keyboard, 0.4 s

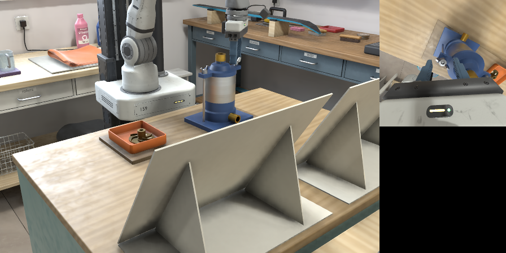R 145 322 1308, 0 100 0, -33 0 -94, 49. Camera 532, 0 39 92, 100 0 0

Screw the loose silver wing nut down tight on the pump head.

> d5 f1 w39
